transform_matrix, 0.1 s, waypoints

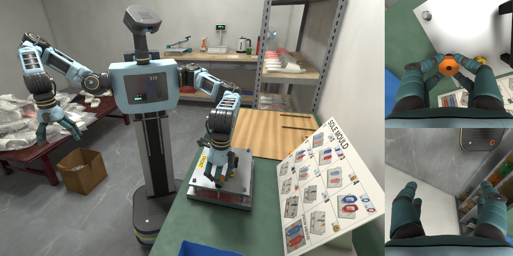R 303 -361 197, 0 0 -100, 0 100 0, 112, tips 19 -66 131, 19 66 131, -19 66 131, -19 -66 131. L 603 192 114, 0 0 -100, -57 82 0, 13, tips 19 15 129, 19 -15 130, -19 -14 130, -19 14 130. Base. Camera 1104 -10 603, -86 20 -48, 24 97 -3
right matrix: -1.000 0.002 -0.002 0.303 0.002 1.000 0.001 -0.361 0.002 0.001 -1.000 0.197; gripper: 0.112; thumb: 0.019 -0.066 0.131; index: 0.019 0.066 0.131; middle: -0.019 0.066 0.131; ring: -0.019 -0.066 0.131
left matrix: -0.821 -0.570 -0.003 0.603 -0.570 0.821 0.001 0.192 0.001 0.003 -1.000 0.114; gripper: 0.013; thumb: 0.019 0.015 0.129; index: 0.019 -0.015 0.130; middle: -0.019 -0.014 0.130; ring: -0.019 0.014 0.130
base: 0.000 0.000 0.000

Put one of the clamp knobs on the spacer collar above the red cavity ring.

right matrix: -1.000 0.002 -0.001 0.303 0.002 1.000 0.000 -0.361 0.001 0.000 -1.000 0.197
left matrix: -0.982 0.189 -0.001 0.603 0.189 0.982 0.003 0.192 0.002 0.003 -1.000 0.112; gripper: 0.000; thumb: 0.018 -0.002 0.122; index: 0.021 0.013 0.114; middle: -0.017 0.014 0.115; ring: -0.017 -0.015 0.113
